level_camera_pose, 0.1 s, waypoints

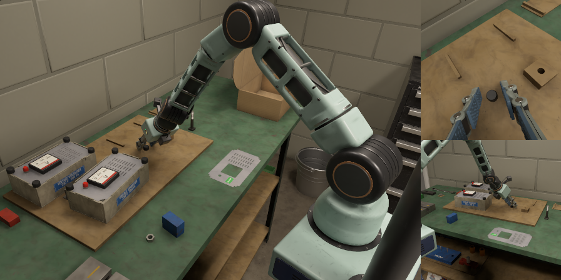R -189 654 991, -40 76 52, 80 0 60, 38. Base. Camera 691, 3 53 84, 100 -5 0
R453663498460576552580500560038 B500500500

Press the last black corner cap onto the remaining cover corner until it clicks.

R453663498460575552579500561038 B500501500
